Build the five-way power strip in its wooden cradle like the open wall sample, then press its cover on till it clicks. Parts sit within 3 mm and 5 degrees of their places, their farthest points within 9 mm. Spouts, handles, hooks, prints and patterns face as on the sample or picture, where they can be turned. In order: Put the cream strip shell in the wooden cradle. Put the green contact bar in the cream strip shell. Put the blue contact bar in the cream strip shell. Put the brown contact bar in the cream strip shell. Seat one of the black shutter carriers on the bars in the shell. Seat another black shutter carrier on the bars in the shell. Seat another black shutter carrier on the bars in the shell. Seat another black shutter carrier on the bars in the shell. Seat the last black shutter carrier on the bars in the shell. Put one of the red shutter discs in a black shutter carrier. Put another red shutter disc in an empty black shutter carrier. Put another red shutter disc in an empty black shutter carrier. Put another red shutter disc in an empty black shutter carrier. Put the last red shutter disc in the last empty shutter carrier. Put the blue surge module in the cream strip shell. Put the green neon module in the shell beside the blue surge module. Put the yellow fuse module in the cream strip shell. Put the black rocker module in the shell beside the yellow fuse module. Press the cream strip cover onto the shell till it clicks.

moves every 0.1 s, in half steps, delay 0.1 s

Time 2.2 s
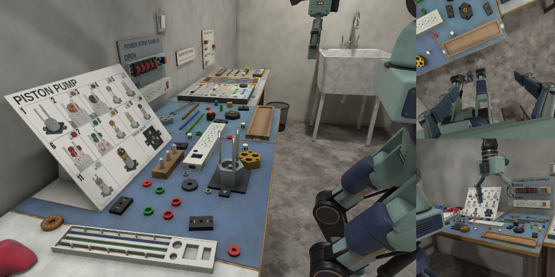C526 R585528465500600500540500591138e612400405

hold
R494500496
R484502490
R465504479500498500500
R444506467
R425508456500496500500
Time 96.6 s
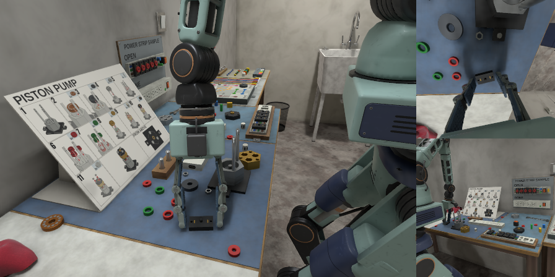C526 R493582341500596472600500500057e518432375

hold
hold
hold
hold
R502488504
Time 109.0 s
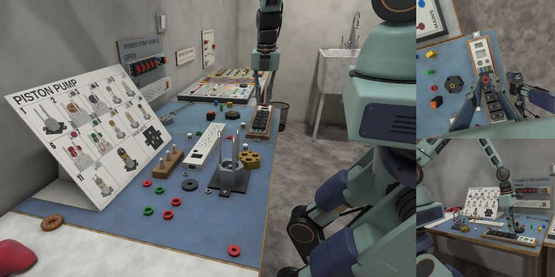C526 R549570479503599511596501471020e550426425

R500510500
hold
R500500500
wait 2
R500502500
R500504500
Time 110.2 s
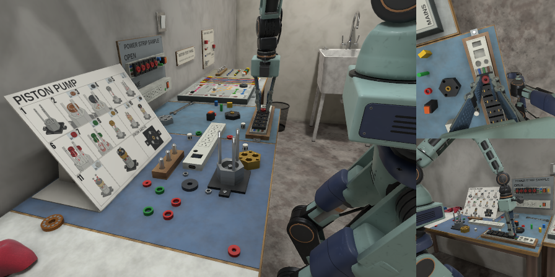C526 R549575479503599511596500471020e549429428

R500506500
hold
hold
hold
R500500500500500500510
R500500500500500500506
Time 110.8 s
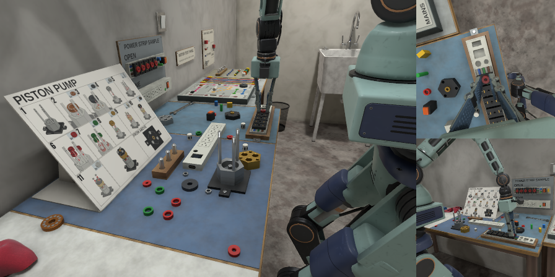C526 R549575479503599511596500471020e549430428

hold
hold
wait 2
R500488500
R497474499500500500505
R491452491500494500500
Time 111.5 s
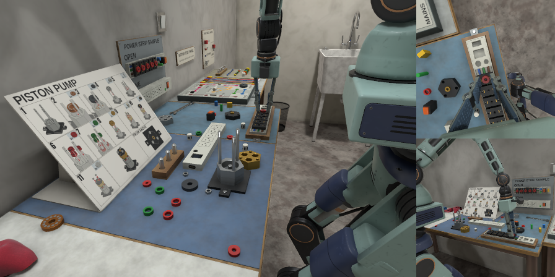C526 R549575479503599511596500471027e550429428

R484438481498488501500
R470450466496478502500
R459472451496468500500
R451486446496462500500
R450492442496462500500
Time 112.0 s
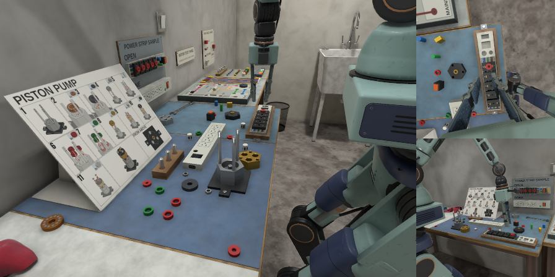C526 R543563472500600510599501487032e551420417

R451496444494464501500
R451498444493464499500
R451500444495462498500
R450502442496462500500
R451504441496462500500
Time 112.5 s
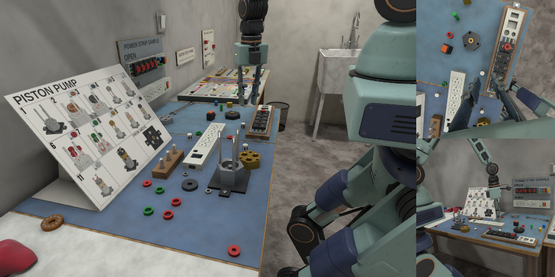C526 R530561456499600505597500523032e550417411

R452506443495462498500
R453512445495464498500
R456518450495468498500
R467532465497476499500
R480542477497486499500
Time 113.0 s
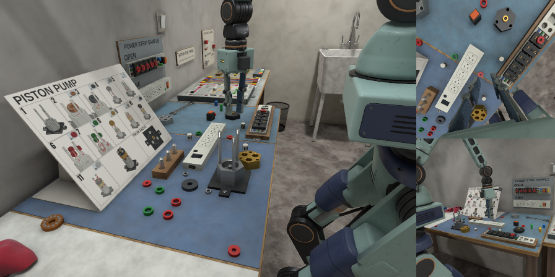C526 R517564441499600501584500554032e545418407

R492538488498494501500
R496526497
R503512501500500500500
R501504502
hold
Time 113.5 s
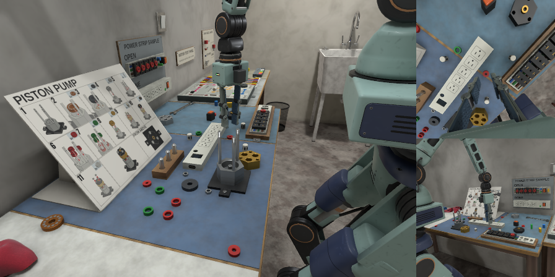C526 R514572438500600500580500560032e540423410

hold
hold
R500508500
R500516500
R500528500
R500536500
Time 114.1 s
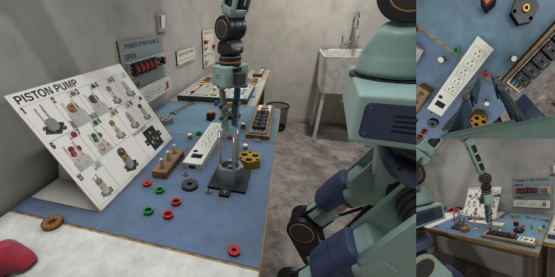C526 R514574438500600500580500560032e539424411

R500536500
R500530500
R500524500
R500516500
R500508500
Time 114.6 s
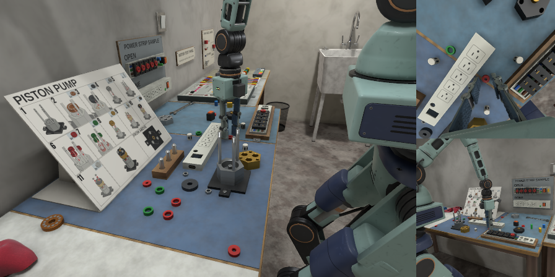C526 R514583438500600500580500560032e535430415

hold
hold
R500500500500500500481
hold
hold
hold
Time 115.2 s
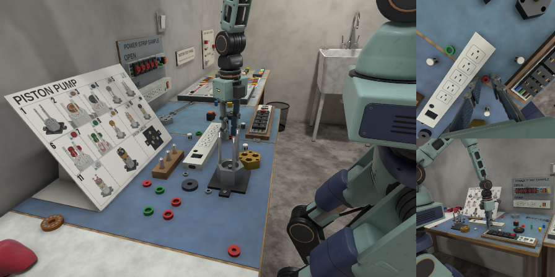C526 R514583438500600500580500560022e534431416

hold
hold
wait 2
R500488500
R500472500
R500450500
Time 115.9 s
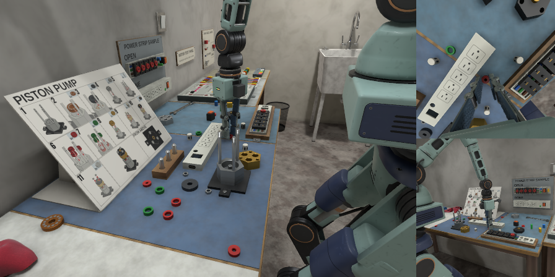C526 R514582438500600500580500560020e535431416

R504432503500502500500
R518426518500510500500
R535430536500520500500
R551454551497530499500
R560480560499536498500
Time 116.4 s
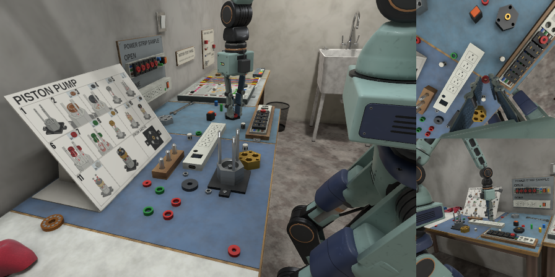C526 R519564443499600500586501551020e545419409

R560496564500536500500
R561498562500536500500
R564502562502536499500
R562506563502536499500
R559510558500534500500
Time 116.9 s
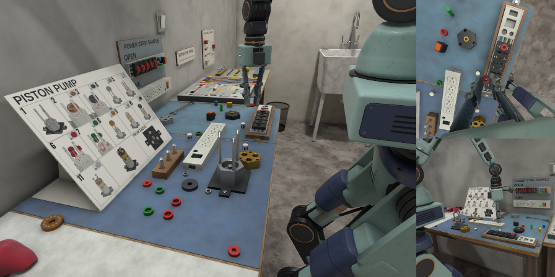C526 R536563461499600500598501519020e552419416

R555516553500532500500
R539532539502524499500
R520542523502514499500
R509538509
R503524501
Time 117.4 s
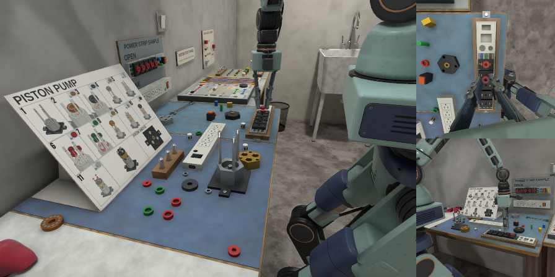C526 R547571471499600500600501496020e555425426

R500510500
hold
R500500500
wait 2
R500502500
R500504500
R500508500
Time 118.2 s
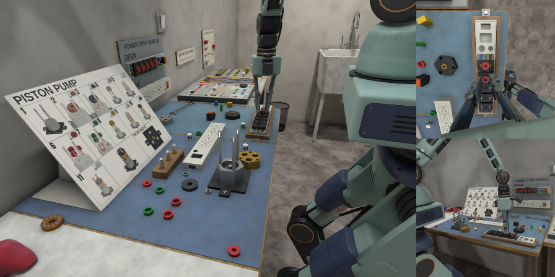C526 R547573471499600500600501497020e554427428

R500510500
R500510500
R500508500
R500506500
R500506500
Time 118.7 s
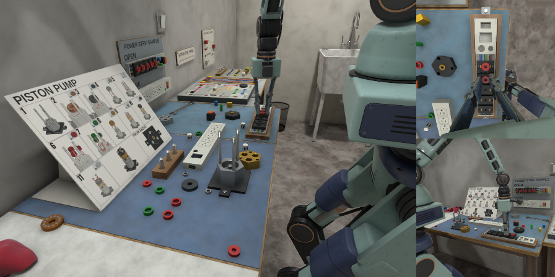C526 R547575471499600500600501497020e554429430

hold
R499502498
hold
hold
R500502500500500500510
R500502500500500500506
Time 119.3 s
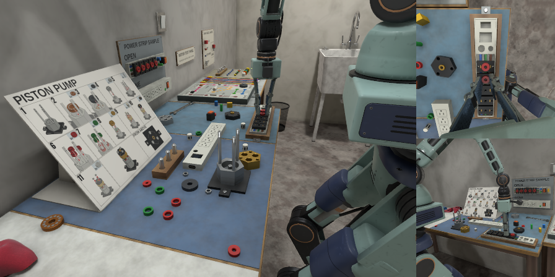C526 R547576471499600500600501497021e554429430

hold
hold
hold
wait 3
R499490498
R497476499500500500505
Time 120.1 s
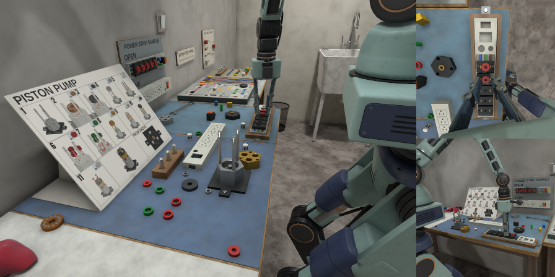C526 R547576471499600500600501497027e554429430

R490456498
R477444498497502499500
R447448492
R418462487496502500500
R402476481496504500500
